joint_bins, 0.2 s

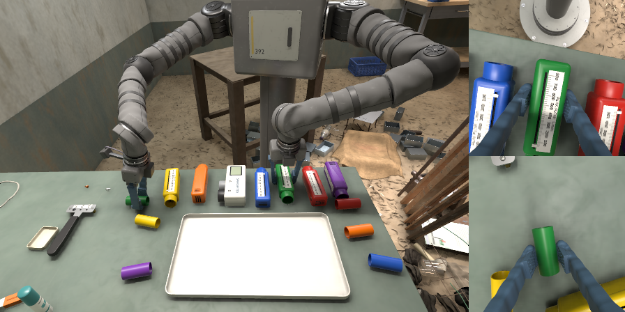R joints 71 32 -81 69 97 -106 146, 646 -283 20, 6 -20 -98, -96 -27 0, 28. L joints 85 35 -108 107 -112 85 -116, 423 122 23, -20 -6 -98, -33 94 1, 43. Camera 1073 225 609, -74 -31 -60, -35 94 -6

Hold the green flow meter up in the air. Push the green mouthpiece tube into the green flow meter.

131 130 128 131 133 123 131 31 132 129 129 131 130 131 128 62
